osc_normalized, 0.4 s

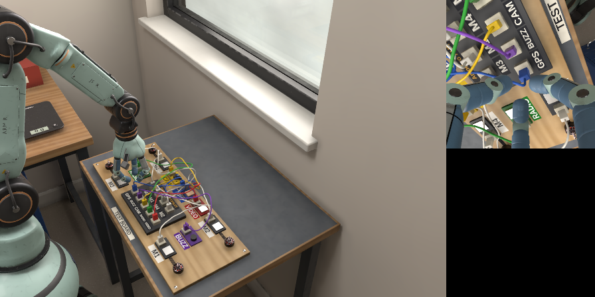R 301 -57 101, 0 0 -100, -17 99 0, 21, tips 0 -19 147, 16 9 147, -16 10 147. Base. Camera -310 -828 934, 64 46 -61, 59 -81 0

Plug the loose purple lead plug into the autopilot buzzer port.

[0.014, 0.043, -0.141, -0.003, 0.001, -0.135, 0.70, 0.000, 0.000, 0.000, 0.000, 0.000, 0.000, 0.000, 0.000, 0.000, 0.000, 0.000, 0.000]
